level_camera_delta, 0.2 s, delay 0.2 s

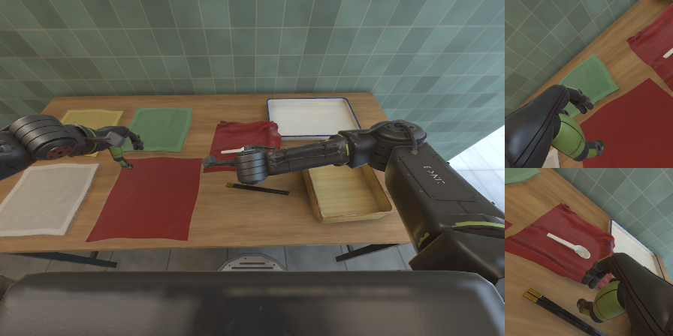R -4 518 323, 1 100 3, 11 -3 99, 25, tips 15 27 124, 24 66 126, 6 67 125, -10 40 66, -22 39 59. L -354 445 328, 0 100 0, 0 0 -100, 55, tips 15 -12 124, 24 -82 125, 7 -82 125, -10 -40 66, -21 -39 60. Base. Head 0 57. Camera 584, 0 84 54, 100 0 0

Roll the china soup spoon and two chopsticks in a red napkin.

R507503473499504500499t500500501i500500500m500499500r500500500l500501500 L500499500500500500499t500500500i500500500m500500500r500500500l500500500 B500500500
